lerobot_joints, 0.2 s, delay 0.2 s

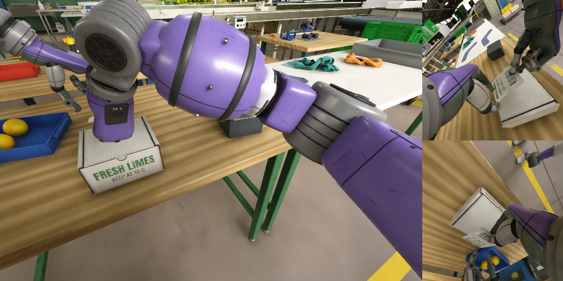R joints 121 7 -68 92 68 -81 -126, 579 155 161, 76 55 -34, -41 1 -91, 0, tips 15 42 124, 17 52 126, 6 45 63, -10 43 56. L joints 126 41 -63 62 102 -87 -41, 638 215 167, 0 0 -100, -42 91 0, 18, tips 15 -24 124, 15 -69 125, 6 -43 74, -10 -40 66. Torso joints 269. Base. Head -8 38. Camera 212 -12 364, 78 -11 -62, -14 -99 0
{"right_j1.pos": 121.4, "right_j2.pos": 7.0, "right_j3.pos": -68.1, "right_j4.pos": 91.9, "right_j5.pos": 67.9, "right_j6.pos": -81.3, "right_j7.pos": -125.7, "right_grip.pos": 0, "right_thumb_x.pos": 15.0, "right_thumb_y.pos": 42.2, "right_thumb_z.pos": 124.0, "right_index_x.pos": 16.5, "right_index_y.pos": 52.1, "right_index_z.pos": 125.6, "right_middle_x.pos": 6.5, "right_middle_y.pos": 44.9, "right_middle_z.pos": 62.9, "right_ring_x.pos": -10.1, "right_ring_y.pos": 42.9, "right_ring_z.pos": 55.8, "left_j1.pos": 126.3, "left_j2.pos": 40.5, "left_j3.pos": -63.0, "left_j4.pos": 62.3, "left_j5.pos": 102.4, "left_j6.pos": -86.9, "left_j7.pos": -41.2, "left_grip.pos": 18, "left_thumb_x.pos": 15.0, "left_thumb_y.pos": -23.9, "left_thumb_z.pos": 124.2, "left_index_x.pos": 14.9, "left_index_y.pos": -69.5, "left_index_z.pos": 125.1, "left_middle_x.pos": 6.4, "left_middle_y.pos": -43.4, "left_middle_z.pos": 74.0, "left_ring_x.pos": -9.9, "left_ring_y.pos": -40.4, "left_ring_z.pos": 66.2, "t1.pos": 269.1, "forward.pos": 0.0, "left.pos": 0.0, "turn_left.pos": 0.0, "pan.pos": -8.0, "tilt.pos": 38.0}

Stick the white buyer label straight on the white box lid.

{"right_j1.pos": 122.8, "right_j2.pos": 3.1, "right_j3.pos": -68.2, "right_j4.pos": 82.5, "right_j5.pos": 74.1, "right_j6.pos": -86.0, "right_j7.pos": -130.0, "right_grip.pos": 0, "right_thumb_x.pos": 18.5, "right_thumb_y.pos": 55.3, "right_thumb_z.pos": 119.0, "right_index_x.pos": 19.3, "right_index_y.pos": 38.0, "right_index_z.pos": 119.9, "right_middle_x.pos": 6.5, "right_middle_y.pos": 45.0, "right_middle_z.pos": 62.9, "right_ring_x.pos": -10.0, "right_ring_y.pos": 42.1, "right_ring_z.pos": 56.3, "left_j1.pos": 125.4, "left_j2.pos": 40.2, "left_j3.pos": -63.1, "left_j4.pos": 63.2, "left_j5.pos": 102.0, "left_j6.pos": -85.8, "left_j7.pos": -40.6, "left_grip.pos": 18, "left_thumb_x.pos": 15.0, "left_thumb_y.pos": -24.1, "left_thumb_z.pos": 124.0, "left_index_x.pos": 15.4, "left_index_y.pos": -68.8, "left_index_z.pos": 125.2, "left_middle_x.pos": 6.3, "left_middle_y.pos": -42.8, "left_middle_z.pos": 74.1, "left_ring_x.pos": -9.9, "left_ring_y.pos": -39.7, "left_ring_z.pos": 65.9, "t1.pos": 269.1, "forward.pos": 0.1, "left.pos": 0.0, "turn_left.pos": 0.0, "pan.pos": -8.1, "tilt.pos": 38.1}
